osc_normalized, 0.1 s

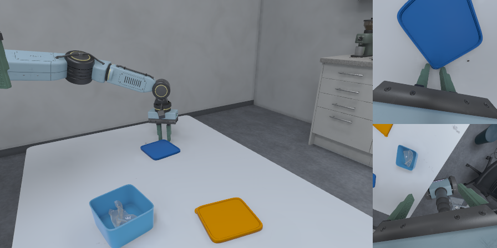R 421 -1 358, 0 0 -100, 0 -100 0, 110. L 465 620 12, 0 0 -100, -100 -8 0, 25. Camera 815 -232 425, -27 89 -36, 96 28 -3

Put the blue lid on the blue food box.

[0.000, 0.000, 0.000, 0.000, 0.000, 0.000, -1.00, 0.011, -0.104, 0.087, 0.000, 0.000, 0.000, 0.65]
